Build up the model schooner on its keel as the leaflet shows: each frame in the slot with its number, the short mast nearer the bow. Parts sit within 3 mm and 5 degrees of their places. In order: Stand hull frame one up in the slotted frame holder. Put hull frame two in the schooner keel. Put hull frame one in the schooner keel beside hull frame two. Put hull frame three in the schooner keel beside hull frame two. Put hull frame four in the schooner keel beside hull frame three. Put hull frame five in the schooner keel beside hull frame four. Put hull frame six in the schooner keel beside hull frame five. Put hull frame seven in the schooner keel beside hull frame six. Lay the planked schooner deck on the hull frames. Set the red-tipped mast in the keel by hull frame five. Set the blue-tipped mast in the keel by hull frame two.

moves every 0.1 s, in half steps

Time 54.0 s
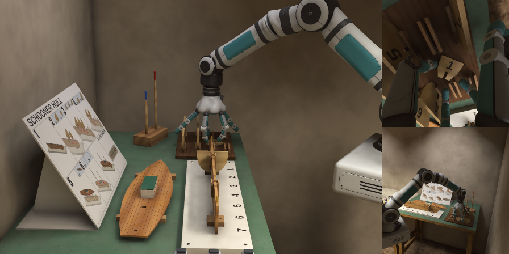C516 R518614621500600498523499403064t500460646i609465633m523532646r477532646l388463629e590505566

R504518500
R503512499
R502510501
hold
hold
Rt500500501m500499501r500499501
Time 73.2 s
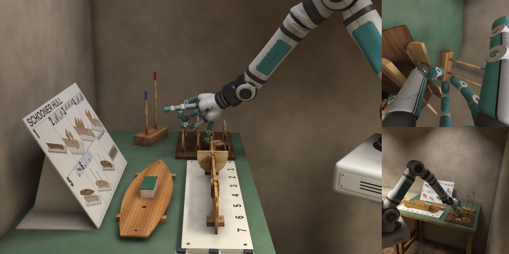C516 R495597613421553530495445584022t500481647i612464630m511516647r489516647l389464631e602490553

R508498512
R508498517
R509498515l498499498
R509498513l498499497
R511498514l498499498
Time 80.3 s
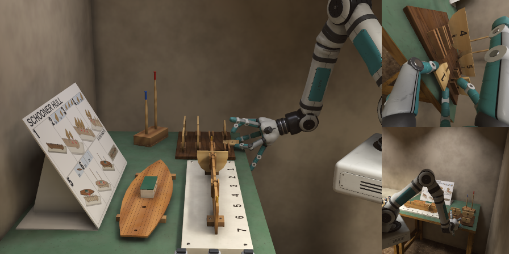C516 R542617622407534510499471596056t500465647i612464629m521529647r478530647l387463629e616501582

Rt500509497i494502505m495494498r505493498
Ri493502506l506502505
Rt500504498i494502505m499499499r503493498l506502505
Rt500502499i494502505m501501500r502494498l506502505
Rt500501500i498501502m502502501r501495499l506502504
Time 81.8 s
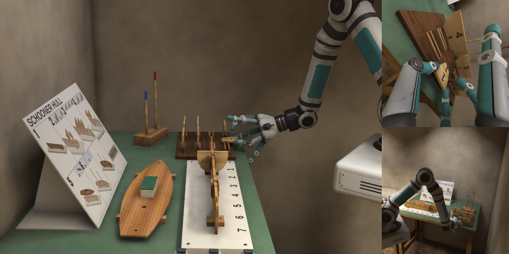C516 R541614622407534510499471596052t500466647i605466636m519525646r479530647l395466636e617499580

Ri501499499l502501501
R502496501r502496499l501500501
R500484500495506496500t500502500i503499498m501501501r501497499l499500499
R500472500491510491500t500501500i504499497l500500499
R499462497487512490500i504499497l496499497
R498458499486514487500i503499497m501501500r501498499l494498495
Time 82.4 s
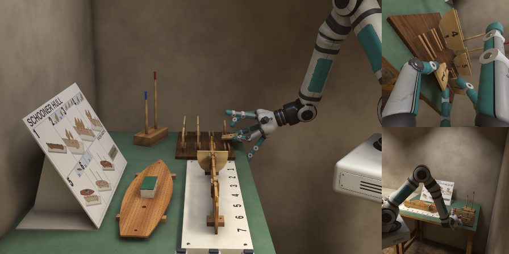C516 R541610622409539513504476597052t500466647i607465634m519526646r479529647l398467638e618494573

R495456497484514486500i503499498
R491454496483516485500l495498495
R486452496483516484500i503499497m500501500
R485450495483518484500l497499497
R486452496482518483500i501500499l496499496
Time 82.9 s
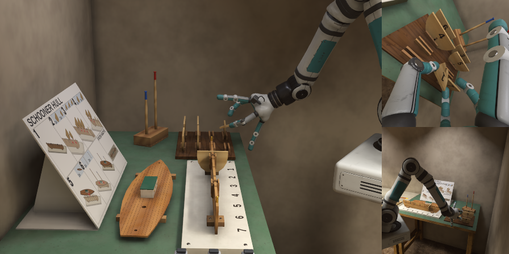C516 R538598622418554519516490598053t500466647i610464632m519527646r479530647l394465635e622483557

R486454496482518483500r500498500
R484458491482518483500
R483466485482518483500
R482474483481518485500r501498499
R482480481483518485500
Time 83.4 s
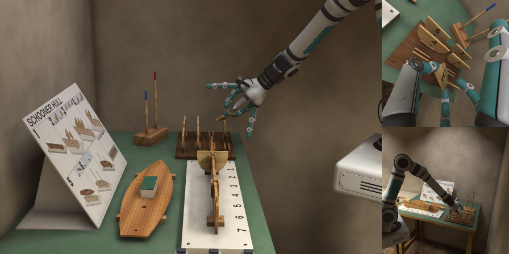C516 R534589619431570521531503595054t500466647i610464632m519527646r478530647l393466635e625479545

R482482481483516485500
R482482481483516485500
R482484481484516486500r502498499
R482484481483516485500t500502499i499500501m500499500l496499496
R481484478481518485500i498501502l496499497
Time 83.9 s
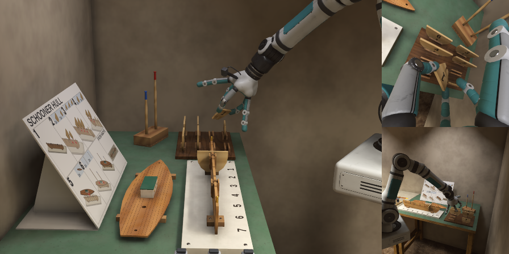C516 R529586614443580519544510589053t500466647i610464632m519527646r479530646l393466635e624479542

R480482477479520484500r501497500l497499497
R480482476480520482500t500503499i497501502m499499499r502496499l498499498
R480482476480520482500t500504499i496501503l499499499
R479482475480520482500t500503499i496501503l499499499
R481482469480520482500i497501503
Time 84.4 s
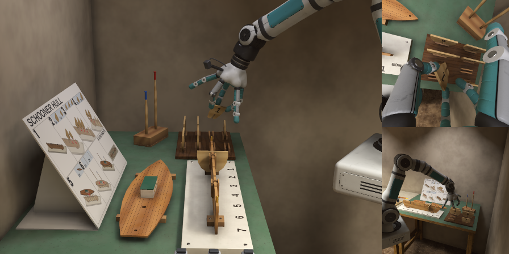C516 R523581607461592511563518576051t500467647i605466635m518525645r479530647l394465635e619480543

R483484461480520482500r501496499l499500499
R486490449480520482500
R489492442480520482500i502499498
R492494437480520482500i503499497r502496499
R491496434479520484500
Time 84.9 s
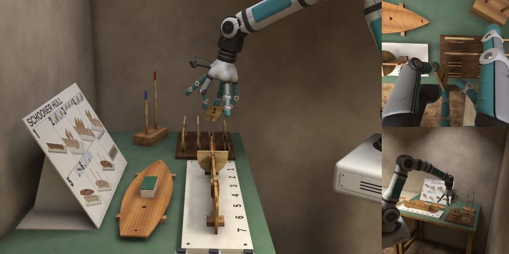C516 R519579593479598499579518559052t500466647i605466636m518525645r479530647l396466637e613482543

R492496430479518484500i499500501
R495498429480518482500i497501502
R496498428480518482500
R495498425479518484500i500501500
R494498427479518484500i499500500
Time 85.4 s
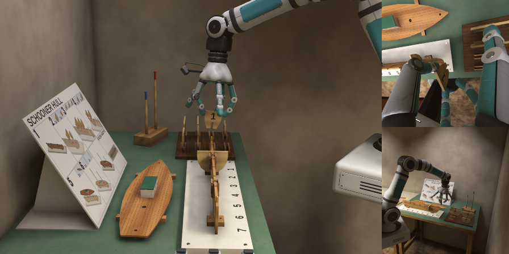C516 R517579573493598484590513541052t500466647i603467637m518525645r479530647l396466637e608483541

R496502428480520482500
R497516444484514486500
R500532467490508493500
R502530486495504497500
R502512496
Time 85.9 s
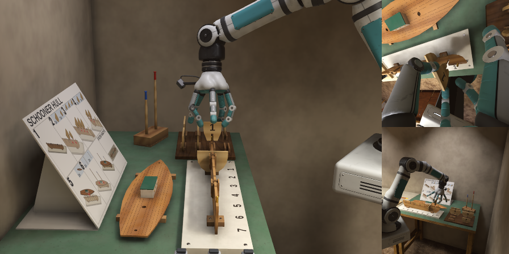C516 R516584561501596473595508530052t500466647i602466637m518525645r479530647l396466637e603486541

hold
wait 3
R504498502
R505498503
hold
hold
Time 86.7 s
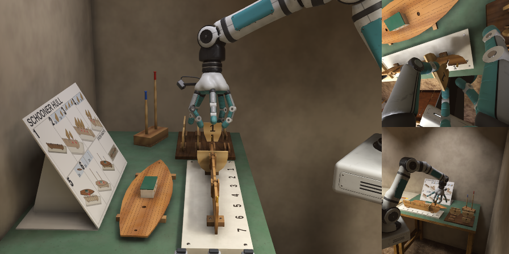C516 R517584561501596472595508530052t500466647i602466637m518525645r479530647l396466637e603486541

R501504498
R502510496
R502516496498500499500
R503520499
R502524501
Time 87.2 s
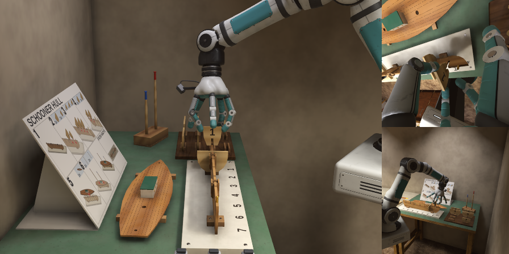C516 R516587560501596472595507530052t500466647i602466637m518525645r479530647l396466637e602487542

R502524501
R502514501
hold
hold
R504504500
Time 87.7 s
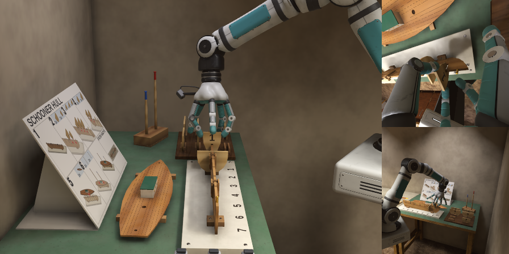C516 R516591560501596472595508529052t500466647i602466637m518525645r479530647l396466637e600487542

R504512500
R502520501
R502524501
R503528499
R504528500
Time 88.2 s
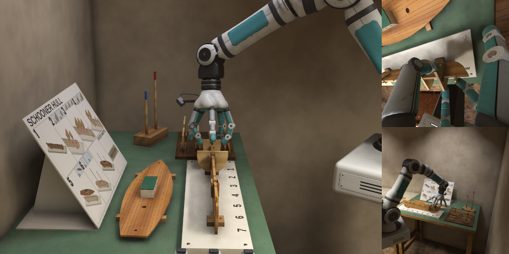C516 R516598560501596472595508530051t500466647i602466637m518525645r479530647l396466637e598489543

R504522500
R502516501
R502508501
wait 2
Rt500502499r501497499l498499498
Rt500501500r500499500l499500499
Rt500499500r500501500l499500500
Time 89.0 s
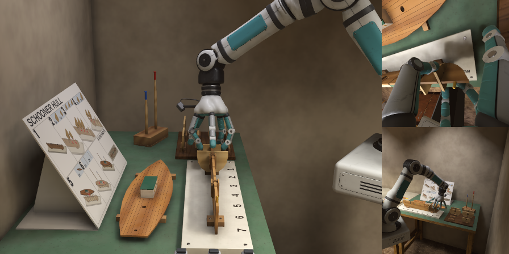C516 R516601560501596472595508529052t500466647i602466637m518525645r479530647l397467638e597490544

Rm501501500
Rt500499500r499501500
Rt500499500m501502500r499501500
Rt500497500m502503500r498502500
Rt500494500i503499498m504505501r497503500l498499498
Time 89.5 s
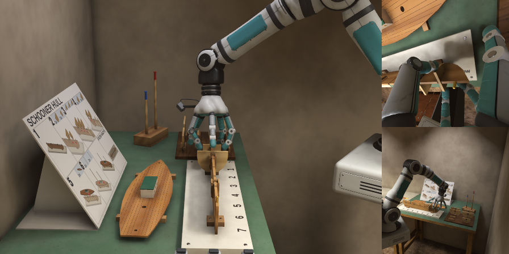C516 R516601560501596472595508529057t500463647i602466637m520528645r478532647l395466636e597490544

Rt500495500i507498495m504505501r498502500l495498496
Ri507498495m503504501l493498494
R503494499i507498495l494498495
R503474499i505499496l497499497
R501452503t500502500i503499497m499499500r501498500l497499497
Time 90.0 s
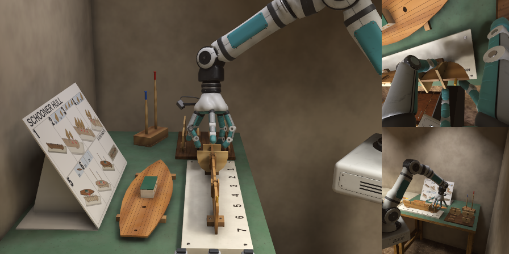C516 R516598560501596472595508530065t500459647i612464630m523532646r476534647l389464631e598489543

R499450511503490503500t500506500m497496500r503495500
R495464520506478505500t500509500m495493500r505492500
R492478527507468508500t500511500m494491500r506491500
R489486533507464508500t500511500m493491500r507490500
R489490533509462509500t500511500m493490500r507490500
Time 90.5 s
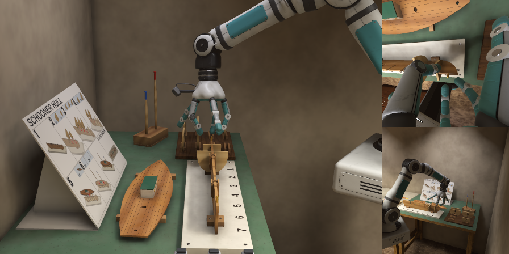C516 R514591567502597478585510552039t500473647i612463629m516522647r483523647l389464631e599489543

R489492533509462509500t500511500m493491500r507490500
R491492533509464509500t500503499i499501502m499498499r502497499l499499499
R491494533508464506500t500501500i501500500m499499500r501498499l498499498
R489494533508462506500t500503500m498498500r502497499
R489496533508462506500t500503499i499500501m499498499r502497499l499500499
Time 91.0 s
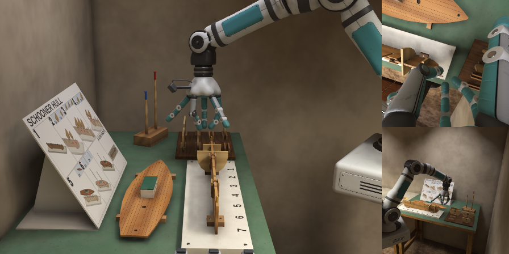C516 R510590576502599486561510579024t500481647i613464629m512516647r488516646l388464630e597490545

R491494533509462504500i498501502m499498499r502498499l501500501
R493494534509464504500t500501500i501500499m499498500r501499500l499500499
R491494533509464504500t500502500i500500499m499499500r501500500l499500499
R491496533509462504500i499500501l500501500
R491496533510462502500t500500501i501499499m499500500l498499498
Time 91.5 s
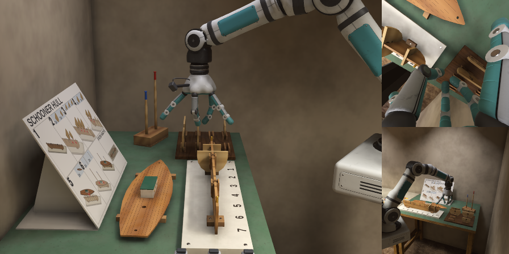C516 R507589585502600495530505595019t500484646i612464630m511514646r490515646l391465633e594493547

R491496533510462502500t500501500i500499500m499499500r500499500l498499498
R491496533508462502500t500499501i501500499m500500501l496498496
R491498533509462500500t500499500l497499497
R491498533509464500500t500499500i502500498
R493496534509464500500
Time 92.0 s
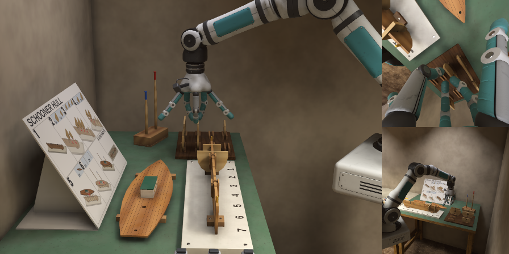C516 R505589593502600503498498600019t500482647i611464631m510515647r490514646l389464631e591495549

R493496534509462500500i503499497
R493498534510462498500
R493498534510464498500
R493500534510464498500
R493498534509462495500i502499498
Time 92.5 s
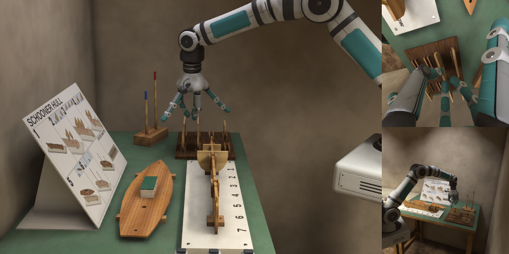C516 R502588603501599511465490593019t500483647i612464630m510515647r490514646l389464631e589498551

R494498532509462495500
R492498532509464495500
R494500532509464495500i500500499
R493500534510464493500
R495500535510464493500
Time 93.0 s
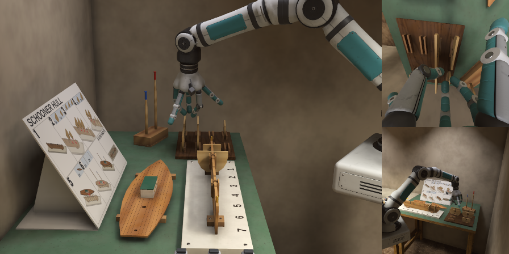C516 R499589613502598521432486572019t500483647i610464632m510515647r490514646l389464631e586501554

R494500532510464492500i503499497
R494500532510464492500i504499496
R494500532510464492500i504499496
R496500533509464491500
R496502533509466491500i504499496
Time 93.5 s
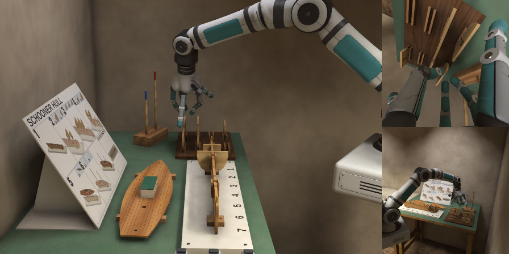C516 R497589622501596529411488544019t500483647i610464632m510515647r490514646l389464631e584504556

R496502533509466489500i504499496
R497504531509466489500
R495504531509466489500
R497504531508466488500
R497504530508468488500
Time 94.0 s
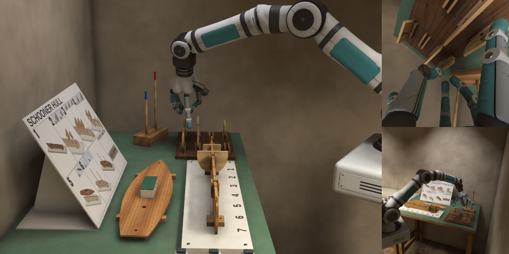C516 R495591630501593537401496513019t500483647i611464631m510515647r490514646l389464631e581508558

R497502525509474491500
R499500517507480494500
R500500509503488497500
hold
hold
hold
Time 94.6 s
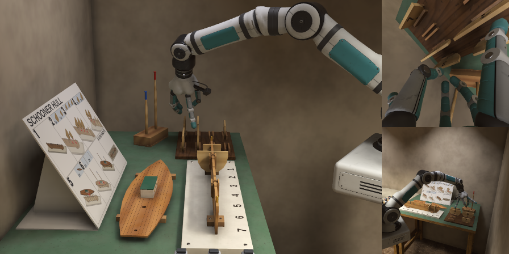C516 R494591634500591541400500500019t500483647i611464631m510515647r490514646l389464631e581510559

R504520500
R504540502
R504550502498500499500
R502546501
R503538499
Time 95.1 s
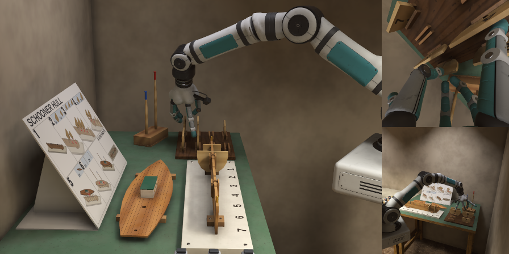C516 R495601634501592540400500501019t500483647i611464631m510515647r490514646l389464631e579513561

R503526499
R503512499
hold
hold
Rt500502500i502499498m499498500
Rt500505500m497495500r502497501
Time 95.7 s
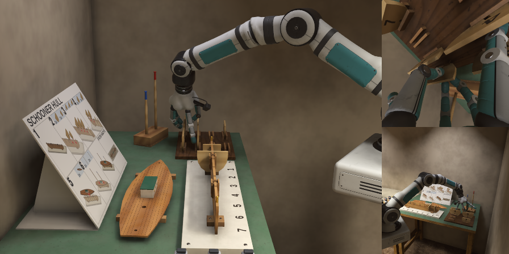C516 R495605634500592540400500501019t500483647i611464631m510514647r490514646l389464631e578514561

hold
Rt500505500m496495499r503496500
Rt500505500m496495499r504495499
Rt500505500m496495500r504495500
Rt500502500m499500500
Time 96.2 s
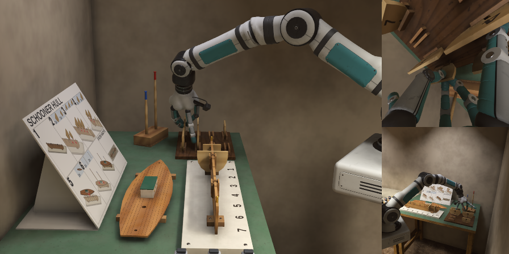C516 R495605634500592540400500501006t500490647i611464631m507509648r493509647l389464631e578514561

Rt500502499m498498499r501499499
R504500502t500509495i500500499m495493495r505494495l500500499
Rt500515490i497501502m491488491r508489491l503501502
Rt500519487i494502505m489485488r511486488l506502505
Ri494502504l506502505
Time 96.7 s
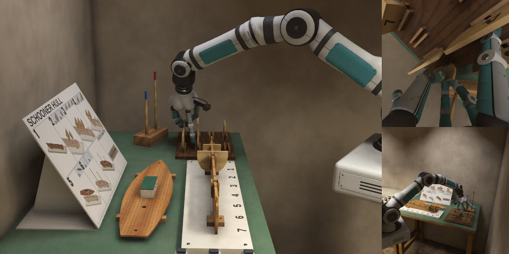C516 R495605634500592540400500501003t500492646i604466637m506508647r494508646l396466637e578514561

Rt500517489i496501503r510487490l504501503
Ri498500501l502501502
hold
R503492499i501500499
R503472499
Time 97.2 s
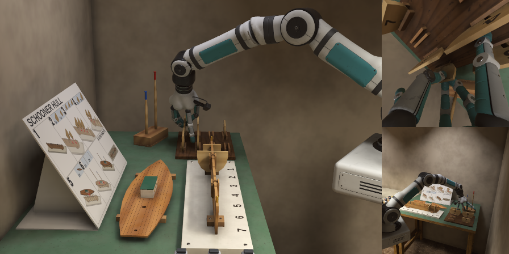C516 R495604634501592540400500501003t500492646i596469642m506508647r494508646l400468640e578514561

R503446499i503499498l501500500
R503424497
R507416490500496500500l502501501
R512422468500486500500l505502503
R520438443500476500500
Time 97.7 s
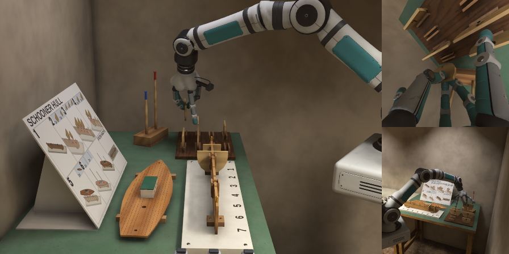C516 R496586629498592540400500494003t500492646i597468642m506508647r494508646l403469642e583506557

R523460425500468500500l505501503
R527478418500466500500
R528490416500464500500
R528494414498464499500
R528498414498464499500
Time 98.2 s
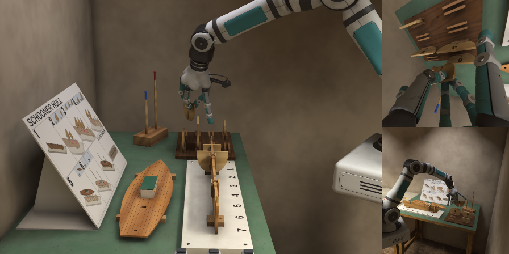C516 R502582606485591537407500462003t500492646i597468642m506508647r494508646l407469644e598490545

R528498414500464500500
R528498414500462500500
R528498414498462499500
R528498414498464499500
R528498414498464499500
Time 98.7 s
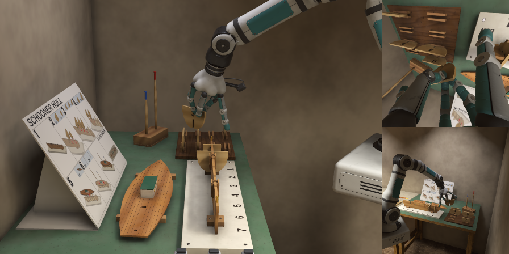C516 R509582583473591531426501433003t500492646i597468642m506508647r494508646l407469644e612481535

R528498414500462500500
R528498414500464500500
R528498414498464499500
R528498416498462499500
R528498416498462499500
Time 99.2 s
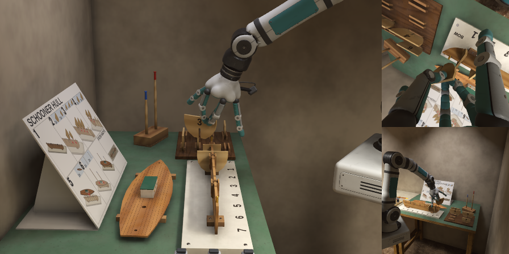C516 R516582560465591520453501412003t500492646i597468642m506508647r494508646l407469644e624477529

R528498416500464500500
R528498414500464500500
R527498413498462499500
R526498415498462499500
R526498419498464499500
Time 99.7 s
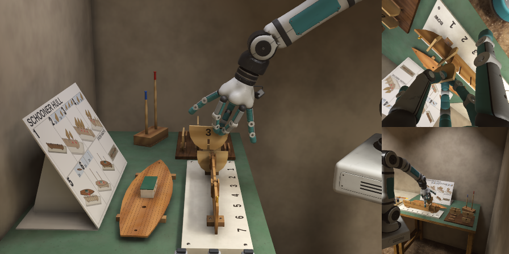C516 R522582536460592507485502401003t500492646i597468642m506508647r494508646l407469644e635475525

R522498433498472499500
R516498450498480499500
R510498474500488500500
hold
hold
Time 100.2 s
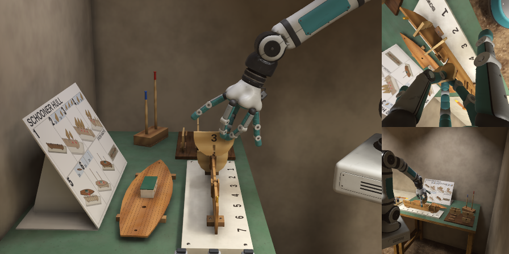C516 R525582527460592502498502400003t500492646i597468642m506508647r494508646l407469644e639475525

R501500503497500501500
hold
hold
R502502501498500499500
R504508502
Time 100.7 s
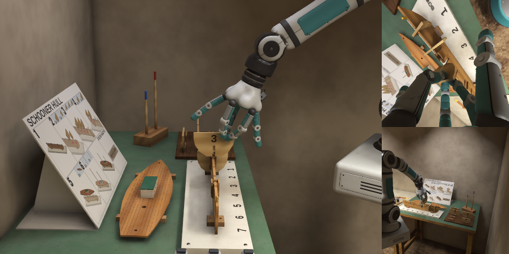C516 R525582527460592501498500400003t500492646i597468642m506508647r494508646l407469644e639475525

R504512502498500499500
R502516501
R502522501
R502526501
R502528501
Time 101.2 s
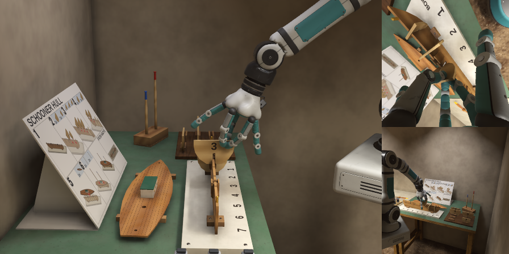C516 R525588527460592500498500400003t500492646i597468642m506508647r494508646l407469644e636475525

R502528501
R502524501
R502524501
R502530501
R502536501r511488490l501501500
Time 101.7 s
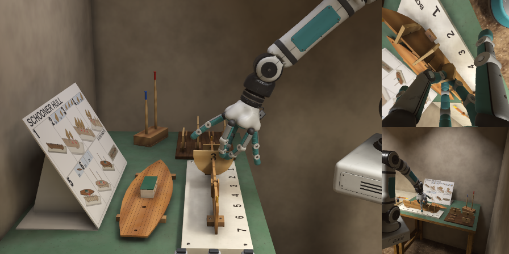C516 R525596527460592500498500400003t500492646i597468642m506508647r494508646l407469644e631476525

R502532501
R502522501
Rm489486489l503501501
hold
R502498501
hold
Rt500513492m492489492r508491493
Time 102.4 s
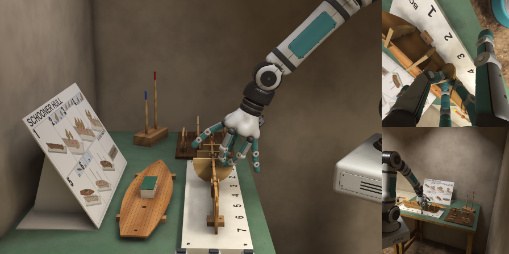C516 R525601527460592500498500400003t500492646i597468642m506508647r494508646l411471645e627476525

Rt500505498i501500500m497496498r503497498
Rt500499500m500501500r500501500
hold
Rt500499499m500500499r500500499
Ri499500501m500500499r500500499
Rt500497499i500500501m502502499r499502499l498499499
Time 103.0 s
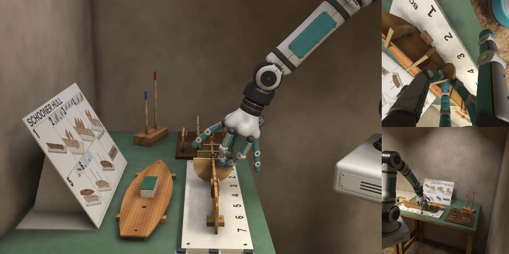C516 R525601527460592500498500400008t500489646i598468641m507509647r492510647l411471645e627476525

Rt500493500i505498496m504505500r497505500l491497495
Rt500493500i508498494r497504500l484495491
Rt500496500i512496491m502503500l484495490
Rt500499500i512496491r499501500l486495490
R504494500i508497494l491497493
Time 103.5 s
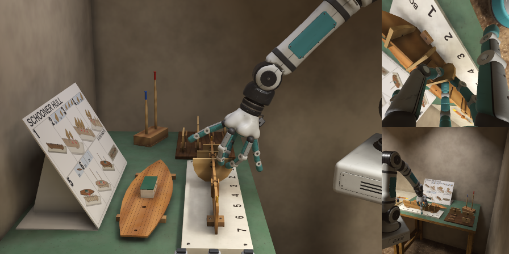C516 R525601527460592500498500400019t500482646i604466637m510514647r490514646l395466636e627476525

R504488500l494498495
R504470500i504499496
R503452499
R502438501
R501436507500504500500i503499498l499500499
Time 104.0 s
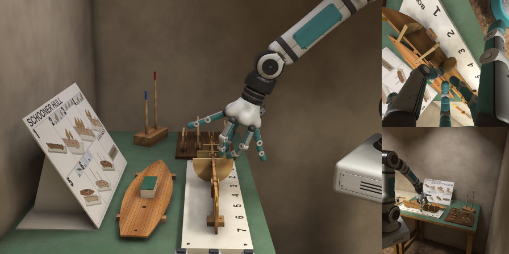C516 R525593527460592500498499400019t500482646i609465633m510514647r490514646l388464630e633475525

R496448527500516500500
R490466546499528502500i504499496
R487484558502534501500i502499498
R485494561502536501500l498499498
R485500561502538501500
